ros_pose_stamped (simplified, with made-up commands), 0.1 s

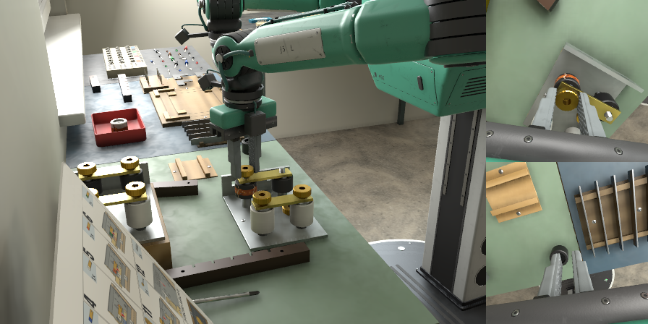R 496 -135 122, 0 1 -100, -19 -98 -1, 15. L 564 138 84, 0 0 -100, -97 -23 0, 29. Base. Camera 879 964 504, -32 -85 -42, -93 37 -3
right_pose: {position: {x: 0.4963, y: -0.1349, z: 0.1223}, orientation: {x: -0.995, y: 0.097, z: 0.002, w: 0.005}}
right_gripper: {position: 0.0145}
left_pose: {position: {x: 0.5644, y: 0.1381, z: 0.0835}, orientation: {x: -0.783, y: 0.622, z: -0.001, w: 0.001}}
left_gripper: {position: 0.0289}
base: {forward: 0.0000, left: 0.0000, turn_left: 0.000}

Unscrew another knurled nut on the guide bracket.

right_pose: {position: {x: 0.4963, y: -0.1348, z: 0.1223}, orientation: {x: -0.995, y: 0.097, z: 0.002, w: 0.005}}
left_pose: {position: {x: 0.5644, y: 0.1389, z: 0.0837}, orientation: {x: -0.916, y: 0.402, z: 0.000, w: 0.001}}
left_gripper: {position: 0.0190}
base: {forward: 0.0000, left: -0.0001, turn_left: 0.000}
